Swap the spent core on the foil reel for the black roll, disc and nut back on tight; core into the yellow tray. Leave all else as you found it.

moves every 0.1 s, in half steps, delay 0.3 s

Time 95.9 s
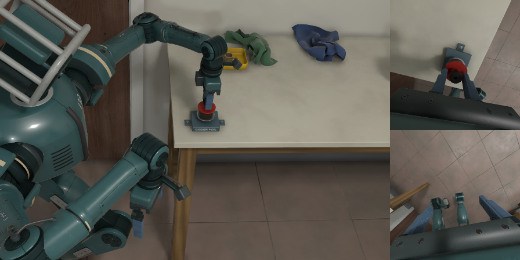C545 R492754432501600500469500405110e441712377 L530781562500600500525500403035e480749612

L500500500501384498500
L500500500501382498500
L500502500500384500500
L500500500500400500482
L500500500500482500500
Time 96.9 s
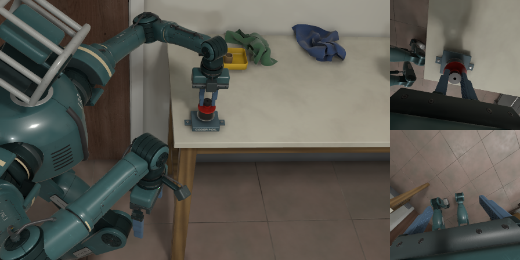C545 R492754432500600500469500405110e441712377 L530782562500600500600500496026e480748612

L498500499499618502500
L497500501499618502500
L497500501499618502500e499494502
L497500501499616502500
L497500501501616503500
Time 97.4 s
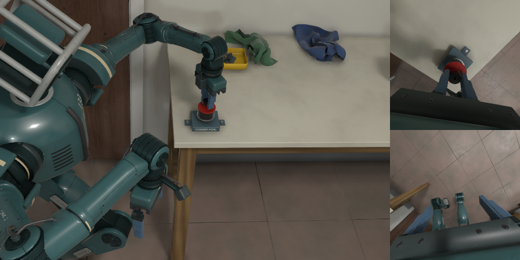C545 R492754432500600500469500405110e441712377 L530782562501600500540500408026e480749612

L496500502501618503500
L498500503502618501500
L498500503502616501500
L498500503502618501500
L498500503502616501500
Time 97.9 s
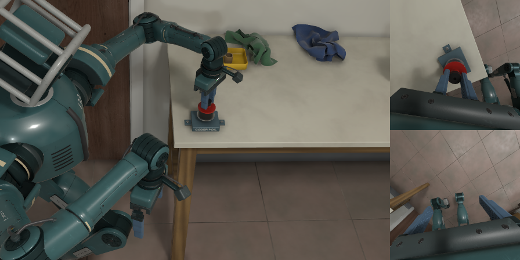C545 R492754432500600500469500405110e441712377 L530782561501600500434500425026e480748612

L500500504502618501500
L500500504502614501500
L500500504502590501500
L500500504502568501500e499492502
L500500504502556501500
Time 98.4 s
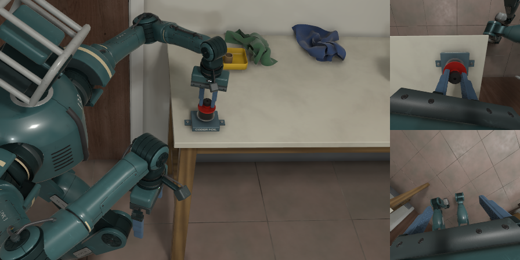C545 R492754432501600500469500405110e441712377 L530782561501600500404501526026e480749612

L501500505502554501500
L501500505502554501500
L502500504502556501500
L502500504502554501500
L502500504500554500500
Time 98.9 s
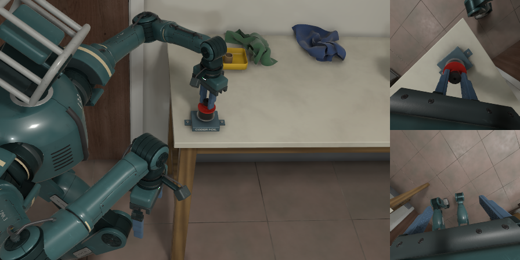C545 R492754432501600500469500405110e441712377 L530782561500600499438501578026e479748613

L502500504501556498500
L502500504501556498500
L502500504500554500500
L502500504500554500500
L502500501500556500500
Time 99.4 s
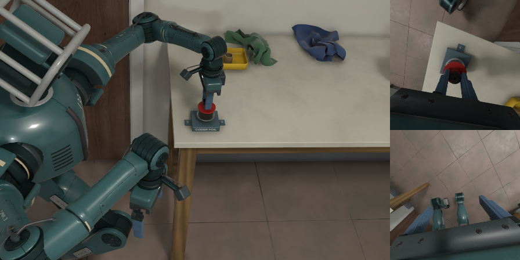C545 R492754432501600500469500405110e441712377 L530782562500600500486500599026e479748613

L502500501500554500500
L502500501500542500500
L502500501500528500500
L500500500500492500500
hold
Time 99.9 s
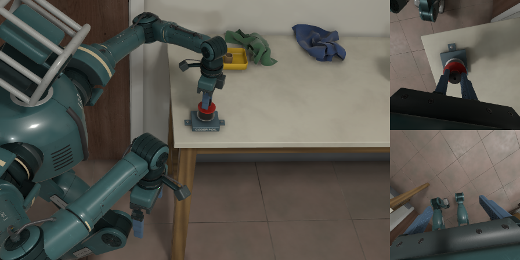C545 R492754432501600500469500405110e441712377 L530782562500600500534500594027e479749613

hold
hold
hold
L500500500500498500523
hold
hold
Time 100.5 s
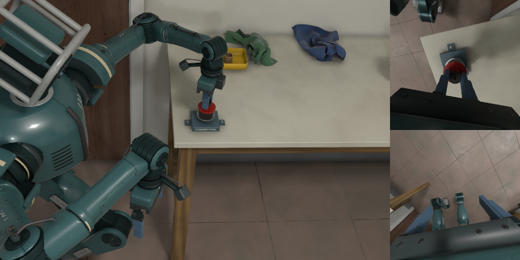C545 R492754432500600500469500405110e441712377 L530782562500600500534500594026e479749612

hold
hold
hold
L500492500
L500470500
L498452499
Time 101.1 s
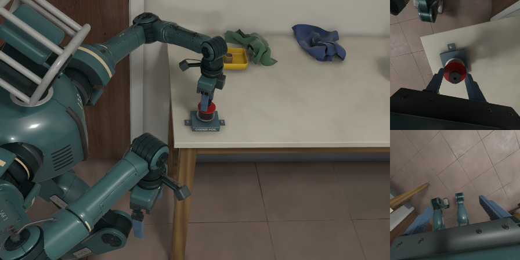C545 R492754432500600500469500405110e441712377 L530782562500600500534500594049e479749612

L494446499
L493446500e509486496
Re500500500 L487448502e502470501
Re500500500 L475456503e489466507
Re500500500 L465464505e478466513
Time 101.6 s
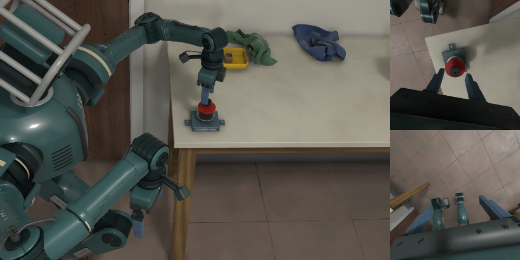C545 R492754432500600500469500405110e441712377 L529773562500600500534500594049e482748611

Re500500500 L462466505e476468513
L465472505e475474511
L467482504e475480511
L467486504501498498500e479486508
L467486504e476488509
